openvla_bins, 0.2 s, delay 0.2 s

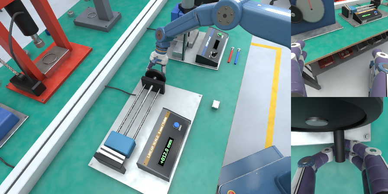R 49 -107 1006, -18 77 61, -90 -37 21, 0, tips 0 -8 144, 12 9 145, -12 8 145. L 220 593 228, -54 -31 78, 80 -49 35, 126, tips 0 75 145, 12 -74 147, -12 -74 147. Camera 772, -9 -58 -81

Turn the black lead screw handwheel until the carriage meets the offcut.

121 122 125 131 124 131 19 128 122 129 128 133 129 128 132 129 128 128 128 128 128 128 255 128 128 128 128 128 128 128 128 128
